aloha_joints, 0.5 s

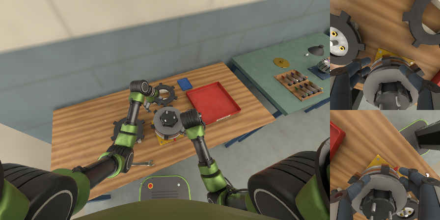R joints -20 -10 125 -24 -85 -140, 425 -137 981, -2 6 -100, -91 40 4, 63, tips 0 -41 146, 12 39 147, -12 39 146. L joints -13 18 92 27 -82 141, 581 54 974, -6 1 -100, 56 -83 -4, 63, tips 0 41 145, 12 -39 146, -12 -39 146. Torso joints 728. Base. Camera 102 -4 1718, 52 -2 -85, -3 -100 0
[-0.226, 0.306, 1.600, 0.466, -1.428, 2.455, 0.50, 0.000, 0.041, 0.145, 0.012, -0.039, 0.146, -0.012, -0.039, 0.146, -0.345, -0.168, 2.186, -0.412, -1.486, -2.444, 0.50, 0.000, -0.041, 0.146, 0.012, 0.039, 0.147, -0.012, 0.039, 0.146, 0.728, 0.000, 0.000, 0.000]

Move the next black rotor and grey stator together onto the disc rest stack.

[-0.235, 0.307, 1.591, 0.461, -1.415, 2.453, 0.50, 0.000, 0.040, 0.146, 0.012, -0.039, 0.146, -0.012, -0.039, 0.146, -0.343, -0.184, 2.166, -0.416, -1.448, -2.430, 0.50, 0.000, -0.041, 0.145, 0.012, 0.039, 0.147, -0.012, 0.038, 0.146, 0.728, 0.000, 0.000, 0.000]
